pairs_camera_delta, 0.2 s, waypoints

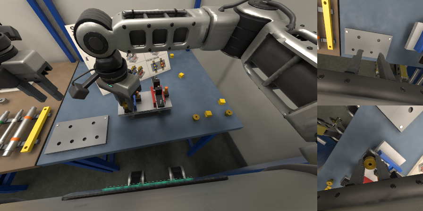R -106 -4 361, 0 58 82, -89 -37 26, 26. L -313 -26 311, 0 58 81, 99 -10 7, 36. Base. Head -6 54. Camera 424, 0 -58 -81

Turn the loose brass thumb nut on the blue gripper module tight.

R: position x=+0 y=+1 z=-1 rotation rx=+0.0 ry=+11.5 rz=+17.0 grip=-26 | L: position x=+0 y=+0 z=+0 | base forward=+0 left=+0 turn_left=+0.0 | head pan=+0.0 tilt=-0.2
